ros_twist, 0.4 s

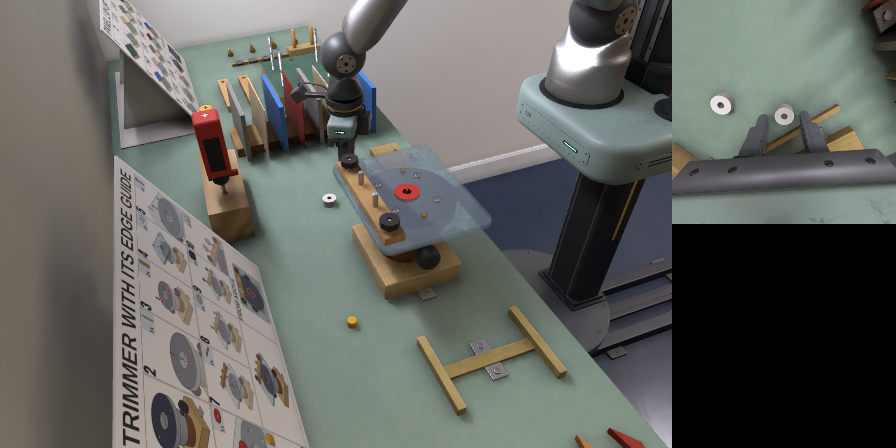R 555 -16 38, 0 0 -100, -50 -87 0, 38. Base. Camera 837 805 641, -22 -72 -66, -94 33 -5

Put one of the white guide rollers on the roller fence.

twist: {linear: {x: -0.002, y: 0.001, z: -0.049}, angular: {x: 0.00, y: 0.00, z: 0.00}}
gripper: {position: 0.038}
cmd_vel: {linear: {x: 0.000, y: 0.000}, angular: {z: 0.000}}
